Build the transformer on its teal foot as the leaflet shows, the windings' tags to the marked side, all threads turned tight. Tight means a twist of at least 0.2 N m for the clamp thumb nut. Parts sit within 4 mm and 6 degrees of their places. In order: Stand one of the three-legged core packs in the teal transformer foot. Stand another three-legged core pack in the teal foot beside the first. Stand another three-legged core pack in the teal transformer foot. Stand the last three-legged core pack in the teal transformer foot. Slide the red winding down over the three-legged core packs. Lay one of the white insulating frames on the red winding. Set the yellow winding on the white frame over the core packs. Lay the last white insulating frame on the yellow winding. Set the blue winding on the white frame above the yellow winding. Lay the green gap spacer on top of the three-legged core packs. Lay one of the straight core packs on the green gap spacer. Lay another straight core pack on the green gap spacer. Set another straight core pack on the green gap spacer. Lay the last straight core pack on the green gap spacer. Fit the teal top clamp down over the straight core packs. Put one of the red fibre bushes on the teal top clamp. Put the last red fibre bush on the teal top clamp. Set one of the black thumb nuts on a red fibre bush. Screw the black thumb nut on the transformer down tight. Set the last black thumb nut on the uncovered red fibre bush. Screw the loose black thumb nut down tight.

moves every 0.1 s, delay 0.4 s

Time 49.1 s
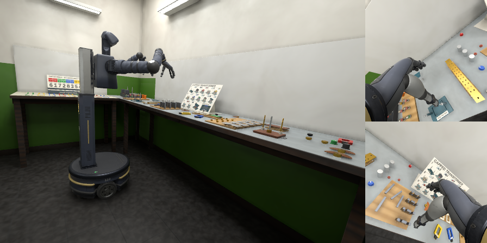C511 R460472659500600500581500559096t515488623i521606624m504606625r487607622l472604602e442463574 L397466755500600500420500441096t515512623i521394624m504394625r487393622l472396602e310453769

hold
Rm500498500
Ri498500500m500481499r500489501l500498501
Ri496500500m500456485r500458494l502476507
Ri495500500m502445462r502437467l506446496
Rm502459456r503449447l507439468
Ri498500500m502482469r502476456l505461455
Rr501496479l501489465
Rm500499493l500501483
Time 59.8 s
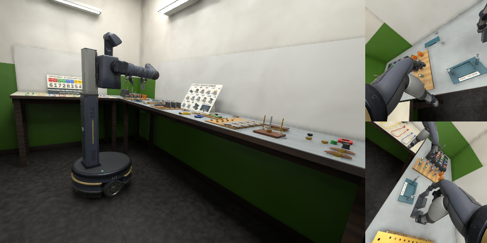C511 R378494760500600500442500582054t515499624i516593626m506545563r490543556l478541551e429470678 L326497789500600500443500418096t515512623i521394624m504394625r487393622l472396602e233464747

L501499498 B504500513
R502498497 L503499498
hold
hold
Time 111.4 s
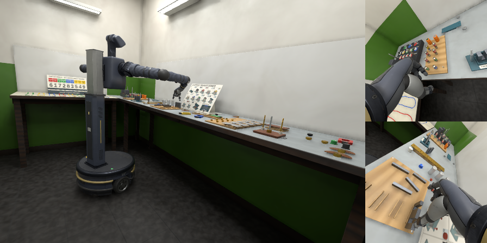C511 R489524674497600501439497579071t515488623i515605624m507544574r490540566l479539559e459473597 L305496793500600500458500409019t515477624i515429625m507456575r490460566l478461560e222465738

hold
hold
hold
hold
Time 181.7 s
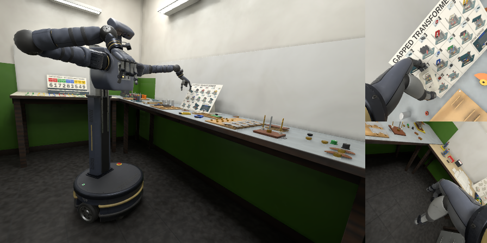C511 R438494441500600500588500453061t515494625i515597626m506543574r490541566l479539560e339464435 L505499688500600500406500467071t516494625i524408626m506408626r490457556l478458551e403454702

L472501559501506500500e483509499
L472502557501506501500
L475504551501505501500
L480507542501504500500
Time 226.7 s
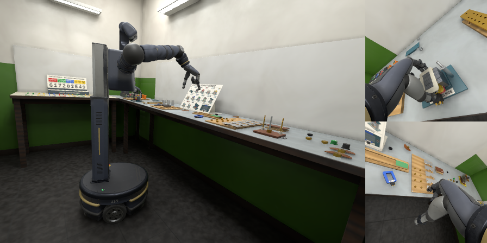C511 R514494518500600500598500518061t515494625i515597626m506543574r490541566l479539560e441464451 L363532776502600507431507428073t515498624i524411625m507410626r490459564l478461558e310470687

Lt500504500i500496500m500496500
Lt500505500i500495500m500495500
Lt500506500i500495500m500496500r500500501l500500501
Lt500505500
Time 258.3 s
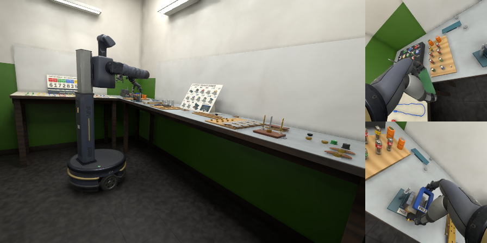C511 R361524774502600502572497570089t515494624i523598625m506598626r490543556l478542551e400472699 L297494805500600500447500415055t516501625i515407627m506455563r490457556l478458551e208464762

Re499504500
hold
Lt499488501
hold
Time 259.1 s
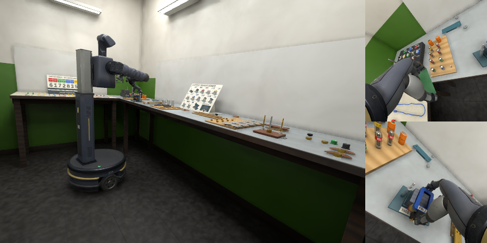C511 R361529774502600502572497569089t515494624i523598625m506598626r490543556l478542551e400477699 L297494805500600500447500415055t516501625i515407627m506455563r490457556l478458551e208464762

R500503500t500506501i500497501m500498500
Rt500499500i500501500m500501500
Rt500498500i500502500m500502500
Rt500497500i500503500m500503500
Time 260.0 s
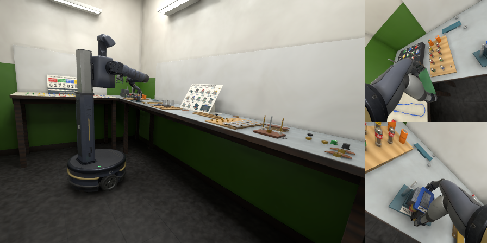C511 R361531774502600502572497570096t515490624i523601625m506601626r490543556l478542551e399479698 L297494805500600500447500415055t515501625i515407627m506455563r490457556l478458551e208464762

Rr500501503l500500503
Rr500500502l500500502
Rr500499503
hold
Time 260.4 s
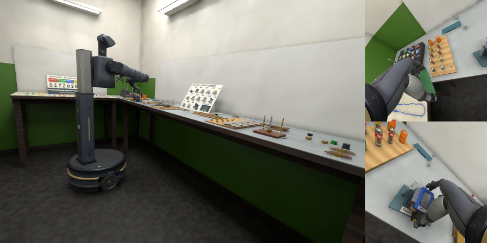C511 R361531774502600502572497570096t515488623i523605624m506605626r490541562l479540556e399479698 L297494805500600500447500415055t515501625i515407627m506455563r490457556l478458551e208464762

Rl500500501
hold
hold
R500493499 L503499498500503500500
R500483499 L508499496500506500500
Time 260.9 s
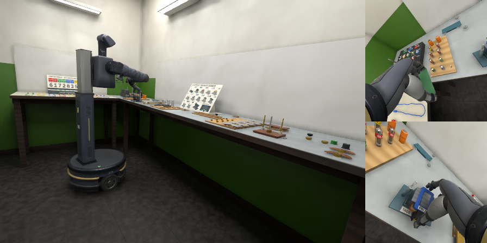C511 R361531774502600502572497570096t515488623i523605624m506605626r490540566l478540559e399479698 L297494805500600500447500415055t515501625i515407627m506455563r490457556l478458551e208464762

R500469500 L515500492500512500500
R500457499e501475503 L522500489500518500500
R503445496e506468499 L530500486500524500500
R509441490 L536499483500528499500
R521451478 L539499481500531499500
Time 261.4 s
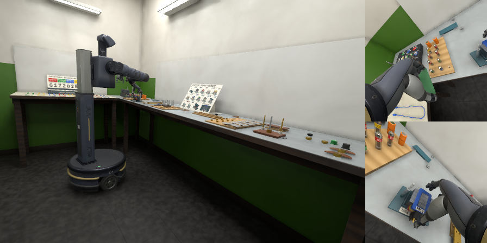C511 R361524774502600502572497569096t515488623i523605624m506605626r490540566l478540559e400476699 L300494803500600499439500420055t515501625i515407627m506455563r490457556l478458551e209465763

R532464466e533470471 L540499480500531499500
R541480457499501501500e541477460 L541500480500532500500
R545491451e542491453 L540500480500532500500
R546499450e541502447 L540500481500532499500
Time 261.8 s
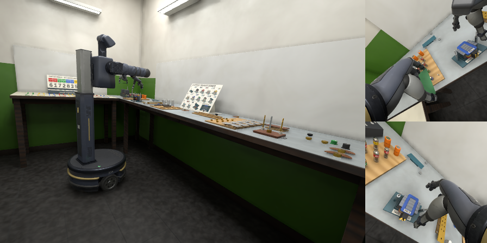C511 R365502770503600502572497570096t515488623i523605624m506605626r490540566l478540559e405464696 L314494796500600499413500450055t515501625i515407627m506455563r490457556l478458551e218468770

R546501450e537503442 L540500481500532499500
R545501450499501500500e532503439 L539499481500532499500
R545500450 L539500481500532499500
R545500450499501501500 L539502481501531499500
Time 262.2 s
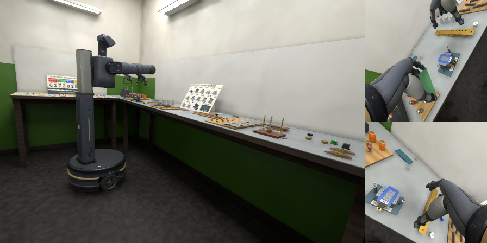C511 R385496747502600502572497569096t515488623i523605624m506605626r490540566l478540559e422458676 L334494787500600499400500502055t515501625i515407627m506455563r490457556l478458551e233473779

R546501450 L538506481501530500500
R546501450 L533518483500527500500
R545500450 L526530487500521500500
R544500451499501500500 L516539492500513499500e517516497
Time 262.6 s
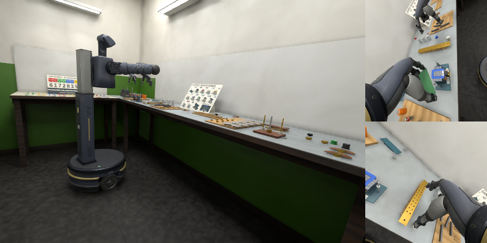C511 R402496728501600502573498568096t515488623i523605624m506605626r490540566l478540559e434460648 L348494779501600499409501542055t515501625i515407627m506455563r490457556l478458551e255477785

R544499451 L507541496500507500500e505515497
R544499451499501500500 L501533499
R544500451 L500521500
R541500455500501501500 L500509500
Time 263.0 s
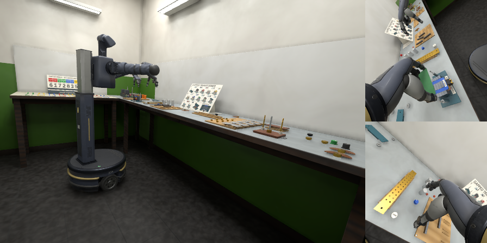C511 R422496707501600501574499568096t515488623i523605624m506605626r490540566l478540559e434463616 L360505773500600499427501568055t515501625i515407627m506455563r490457556l478458551e270482785

R536500461
R526500472
R516500483
R507500493
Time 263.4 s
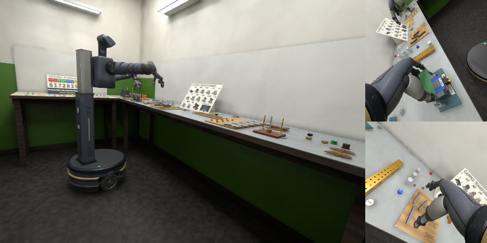C511 R440496686500600501574500567096t515488623i523605624m506605626r490540566l478540559e424465589 L361516773500600499429501570055t515501625i515407627m506455563r490457556l478458551e270486784

hold
hold
L500500500
hold
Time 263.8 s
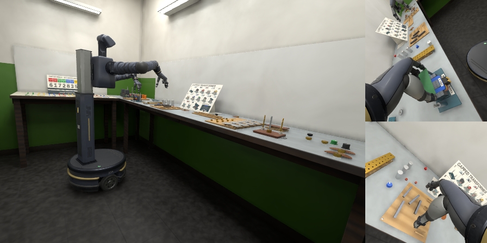C511 R448496677500600501574500567096t515488623i523605624m506605626r490540566l478540559e419464582 L360516773500600499428501570055t515501625i515407627m506455563r490457556l478458551e270486784

hold
R499500500
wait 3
L499501499503500498500
L499504499505501496500
L498510499504501496500
L499518500502500498500
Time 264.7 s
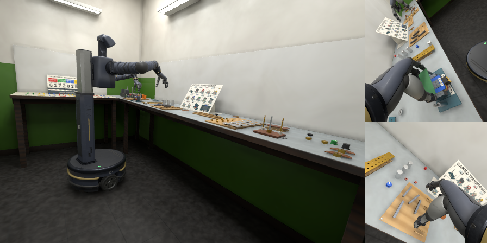C511 R447496677500600501574500567096t515488623i523605624m506605626r490540566l478540559e419464582 L360516773500600499428501570055t515501625i515407627m506455563r490457556l478458551e270486784

L500526500
R500500501 L500530500
L500524500
L500514500
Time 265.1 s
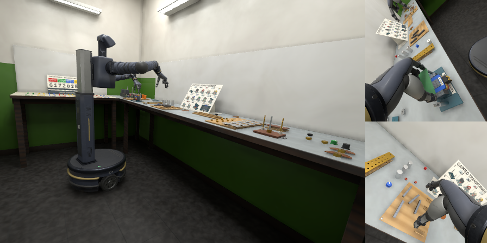C511 R447496677500600501574500567096t515488623i523605624m506605626r490540566l478540559e419464582 L360519773505600504429501570055t515501625i515407627m506455563r490457556l478458551e267488783

L500506500
hold
hold
hold
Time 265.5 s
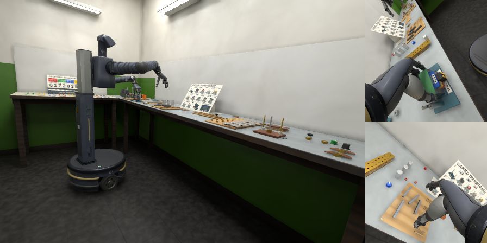C511 R447496677500600500574500567096t515488623i523605624m506605626r490540566l478540559e419464582 L360529773505600504429500570055t515501625i515407627m506455563r490457556l478458551e266493782

Rm500499500
Ri498500500m499483499
Ri495500500m499455485
Ri493500500m500444461
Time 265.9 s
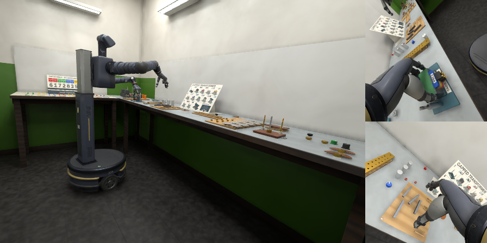C511 R447496677500600501574500567096t515488623i523605624m506605626r490540566l478540559e419464582 L360530773505600504429500570055t515501625i515407627m506455563r490457556l478458551e266493782

Ri494500500m501460453
Rm501483465
hold
Rm500499495
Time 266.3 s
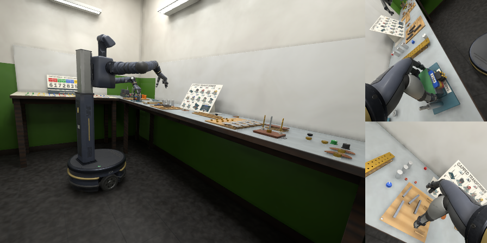C511 R447496677500600501574500567080t515488623i519606624m505560610r490540566l478540559e419464582 L360530773505600504429500570055t515501625i515407627m506455563r490457556l478458551e266493782

hold
R502500503500501500500t500502501i500498501 Lt500494501i500506501
R504500509500502500500t500508502i500491502m500500498r500500499l501500500 Lt499500500i500501500
R509502521500503500500t500502501i500498501m501500500r500500501l501499501 L500498500t500501500i500498500
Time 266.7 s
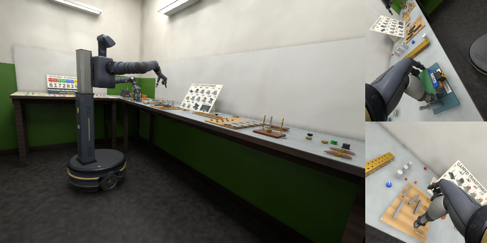C511 R447496677500600501574500567071t515488623i515604624m506543575r490540566l478540559e419464582 L360530773505600504429500570055t515501625i515407627m506455563r490457556l478458551e266493782

R514504534500505499500t500501501 L500491500t500501500
R517513541500507499500m500500501r500500501 L500479500
R518527542500507499500e520505541 L500466501
R514542532500506499500e512508529 L499454501500499500500
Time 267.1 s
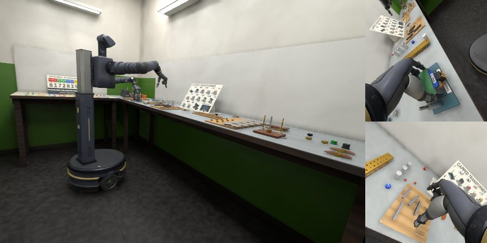C511 R449497681500600501576500565063t515493624i515598626m506544573r490540565l479539559e422465586 L360530773505600504429500570057t515502624i515406626m506455563r490457556l478458551e266493782

R508555518e506510517 L497445501500498500500
R503560506e501515504 L490446504500493500500t500502500i500499500m500501504r500501502l500502503
R501556501e500514502 L481456508500485501500i500498499m500502507r500502506l500501503
R499545499501500500500 L472470513499478501500t500502500i500497499m500502507r500501505l501502506
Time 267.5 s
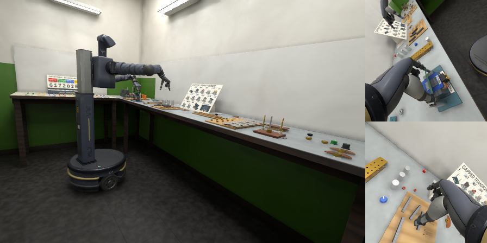C511 R457507698501600500582499557066t515492624i515602625m506544574r490540566l479539560e431467603 L360517773505600504428500570058t515503625i515405626m506455563r490457556l478458551e267487784

R499529500 L465484517499473501500m500500506r500501503l501501503e454488496
R499515500 L462494519499469500500m500499505r500500502e449489492
R499506500 L461499519499468500500i500499500r500500502l500500502
L461501518498468501500r500500502
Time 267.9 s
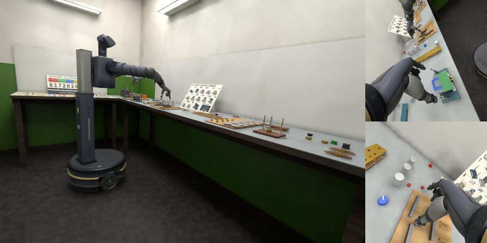C511 R457532700501600501582499557066t515491624i515602625m506544574r490540566l479539560e431473605 L351497778503600505413500550060t515505625i515402626m506458570r490459561l478460555e260479785

L461500519498469500500r500500502
L461500519499469500500r500500502l500500502
L461500519499468500500
L461500519498468500500
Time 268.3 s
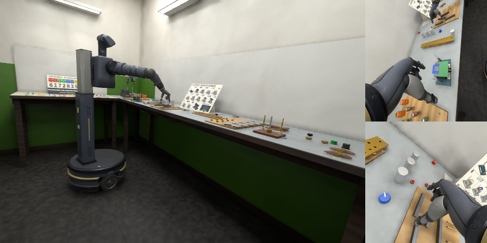C511 R457535700501600501582499557066t515491624i515602625m506544574r490540566l479539560e431474605 L334496786500600504400500504062t515505625i515401626m506456574r490459563l478460558e238475781

L461500519498468500500r500501501l501501501
L461500519499469500500
L462500518499469500500
L466500516499472500500
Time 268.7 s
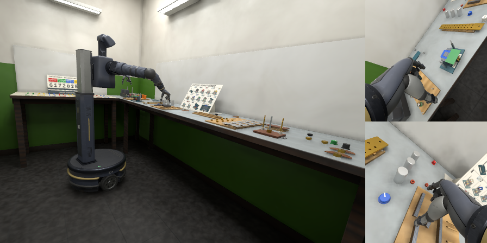C511 R457535700501600501582499557066t515491624i515602625m506544574r490540566l479539560e431474605 L320496793500600502407500464062t515505625i515401626m506456574r490459565l478460559e221470772

L471500514500476500500
L479500511500482500500
L486500507500489500500
L493500503500494500500
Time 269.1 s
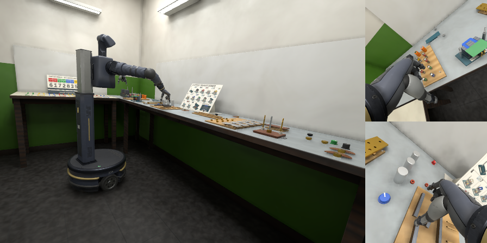C511 R457535700501600501582499557066t515491624i515602625m506544574r490540566l479539560e431474605 L302496802500600500435500424062t515505625i515401626m506456574r490460566l479461560e211466764

L497500501
hold
hold
R500507500
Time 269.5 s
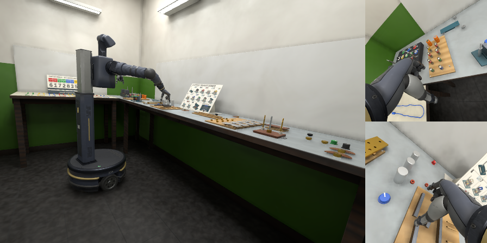C511 R457535700501600501582499557066t515491624i515602625m506544574r490540566l479539560e431474605 L297496805500600500448500415062t515505625i515401626m506456574r490460566l479461560e207464761

R501514500
R501518500
R502516499
R501510499
R500503500
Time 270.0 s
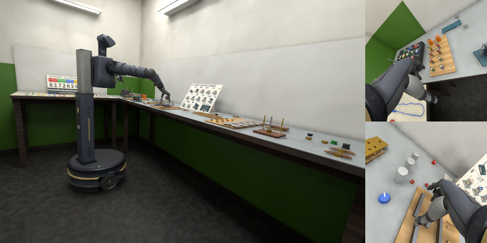C511 R457538700501600501582499557066t515491624i515602625m506544574r490540566l479539560e431474605 L297496805500600500447500415062t515505625i515401626m506456574r490460566l479461560e208464761

hold
Rt500506500i500495500
Rt500507500i500494500
Rt500507500i500494500
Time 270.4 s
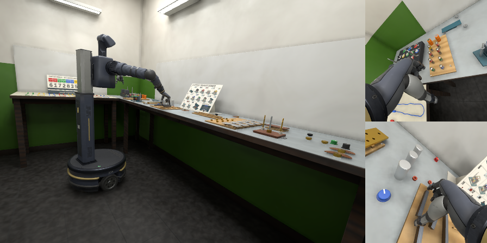C511 R458542700501600501582499557066t515491624i515602625m506544574r490540566l479539560e431476606 L297496805500600500447500415062t515505625i515401626m506456574r490460566l479461560e208464761

Rt500506500i500495500
Rt500502500i500494500
R500500500t500506501i500495501r500500499l500500499
Rt500512501i500490501m500500498r500500497l500500498
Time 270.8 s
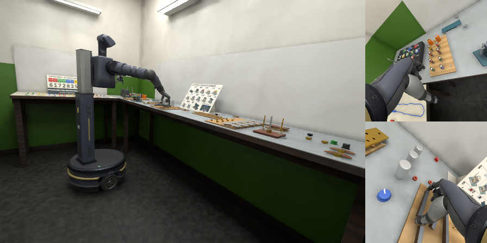C511 R458542700501600501582499557056t515498624i515594625m506544574r490540566l479539560e431476606 L297496805500600500447500415062t515505625i515401626m506456574r490460566l479461560e208464761

Rt500519501i500485501m500500497l501500497
Rm500500497r500500497
Ri501483501m500500497r500500497l501500497
Rm500500497r500500497
Rm500500497r500500497l500500497
hold
R500499500m500500497r500500497l500500498
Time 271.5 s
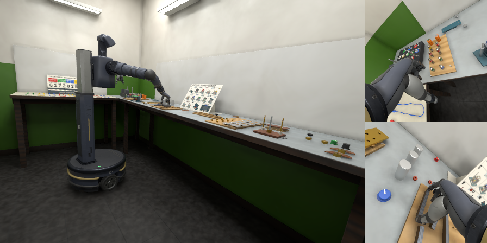C511 R458542700501600501582499557054t515500624i515594625m506544571r490540563l480539557e431476606 L297496805500600500447500415062t515505625i515401626m506456574r490460566l479461560e208464761

R500495500
R500488500m500500497r499501498l500501498
R500477500
R499465500m500501498r500501499l500501499
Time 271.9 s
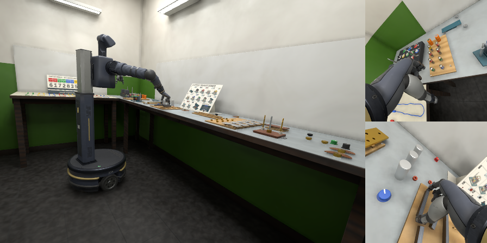C511 R458542700501600501582499557054t515500624i515594625m506544567r491540559l479539553e431476606 L297496805500600500447500415062t515505625i515401626m506456574r490460566l479461560e208464761

R497452502499499500500
R493444505499496500500m500501498r500501499l500501499
R482449513500491500500
R470461522500485500500
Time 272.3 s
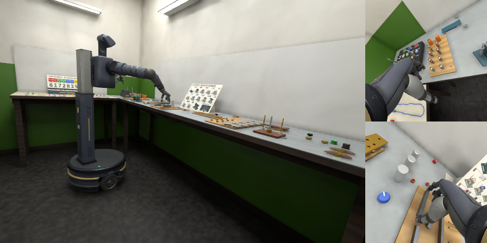C511 R458531700501600501582499557054t515500624i515594625m506544564r490541557l479540552e431474605 L297496805500600500447500415062t515505625i515401626m506456574r490460566l479461560e208464761

R458478531500478500500t501517501r500502499l500501500e506494520
R450490538500474500500
R446497540500472500500
R445500540500472501500
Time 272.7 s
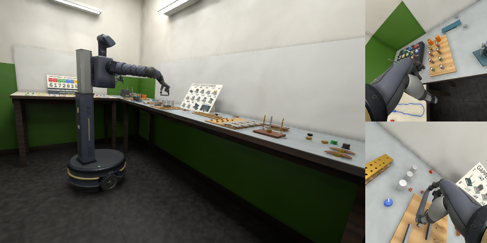C511 R450513705501600501574499567054t515500624i515594625m506545563r490541557l478541551e432469607 L297496805500600500447500415062t515505625i515401626m506456574r490460566l479461560e208464761

R445500540501472501500e504502540
R445500540501472501500e502500544
R445499540500472500500
R446499540500472500500
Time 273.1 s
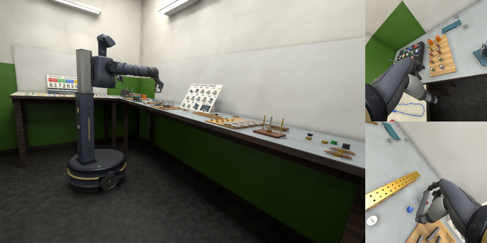C511 R428510722501600501542499591054t515500625i515594625m506545562r490543556l478542551e435470621 L297496805500600500447500415062t515505625i515401626m506456574r490460566l479461560e208464761

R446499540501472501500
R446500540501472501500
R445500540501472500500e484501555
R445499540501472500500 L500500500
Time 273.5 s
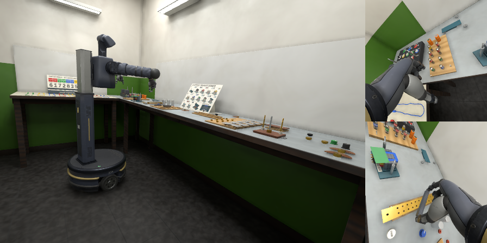C511 R405510740500600500501500600054t515500625i515594625m506545562r490543556l478542551e435470641 L297496805500600500447500415062t515505625i515401626m506456574r490460566l479461560e208464761

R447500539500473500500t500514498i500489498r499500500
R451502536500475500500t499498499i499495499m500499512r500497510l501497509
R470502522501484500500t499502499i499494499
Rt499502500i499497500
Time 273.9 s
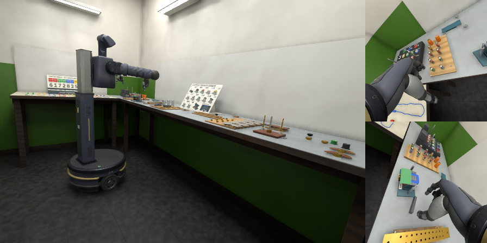C511 R378510759499600501456499590030t516517625i516577626m506545562r490543556l478542551e429471665 L297496805500600500447500415062t515505625i515401626m506456574r490460566l479461560e208464761

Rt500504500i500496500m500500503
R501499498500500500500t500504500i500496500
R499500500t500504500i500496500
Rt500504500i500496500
